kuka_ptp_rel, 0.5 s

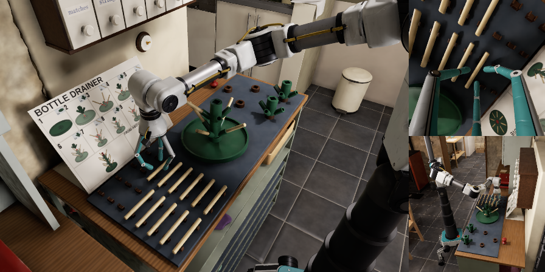R joints 62 25 -78 83 64 -86 77, 622 -96 47, 0 0 -100, 93 -36 0, 39, tips 0 -25 200, 23 13 200, -22 13 200. Torso joints 532. Camera 333 480 723, 17 -73 -66, -97 -23 0

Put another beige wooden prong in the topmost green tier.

PTP_REL {A1 -0.53, A2 -0.24, A3 -0.11, A4 -0.72, A5 -0.44, A6 0.63, A7 -0.34}
GRIP(38.9)
